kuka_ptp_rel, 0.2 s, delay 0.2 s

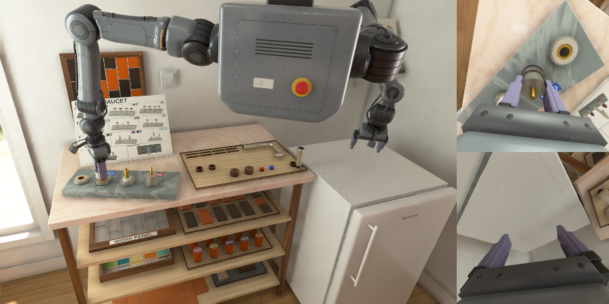R joints 106 -7 146 127 44 -41 162, 389 -359 189, 47 0 -88, 0 100 0, 94. L joints 35 103 -113 93 -12 7 43, 50 664 81, -1 0 -100, 65 76 0, 43. Torso joints 615. Base. Camera -861 -42 766, 86 18 -48, 23 -97 4

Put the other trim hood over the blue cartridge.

L: PTP_REL {A1 -0.11, A2 -0.95, A3 -0.49, A4 -0.71, A5 0.67, A6 -0.07, A7 0.41}
L: GRIP(32.9)
